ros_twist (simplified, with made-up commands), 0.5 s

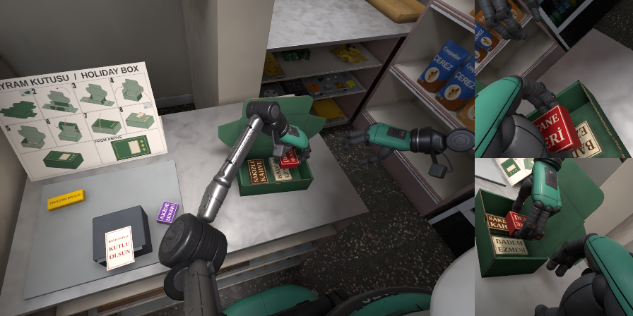R 429 -263 163, 21 20 -96, 71 64 29, 46, tips 15 17 124, 24 77 126, 6 77 125, -10 40 66, -21 39 60. L 491 -97 110, -1 -1 -100, 14 99 -1, 50, tips 14 -13 124, 24 -78 125, 6 -78 125, -10 -43 56, -22 -42 51. Base. Camera 148 205 696, 54 -21 -81, -29 -95 5

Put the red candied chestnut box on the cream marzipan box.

right_twist: {linear: {x: 0.000, y: 0.000, z: 0.000}, angular: {x: 0.00, y: 0.00, z: 0.00}}
right_gripper: {position: 0.046}
right_thumb: {thumb_x: 0.000, thumb_y: 0.000, thumb_z: 0.000}
right_index: {index_x: 0.000, index_y: 0.000, index_z: 0.000}
right_middle: {middle_x: 0.000, middle_y: 0.000, middle_z: 0.000}
right_ring: {ring_x: 0.000, ring_y: 0.000, ring_z: 0.000}
right_little: {little_x: 0.000, little_y: 0.000, little_z: 0.000}
left_twist: {linear: {x: 0.001, y: 0.000, z: -0.110}, angular: {x: 0.00, y: 0.00, z: 0.00}}
left_gripper: {position: 0.035}
left_thumb: {thumb_x: 0.000, thumb_y: 0.000, thumb_z: 0.000}
left_index: {index_x: 0.000, index_y: 0.000, index_z: 0.000}
left_middle: {middle_x: 0.000, middle_y: 0.000, middle_z: 0.000}
left_ring: {ring_x: 0.000, ring_y: 0.000, ring_z: 0.000}
left_little: {little_x: 0.000, little_y: 0.000, little_z: 0.000}
cmd_vel: {linear: {x: 0.000, y: 0.000}, angular: {z: 0.000}}
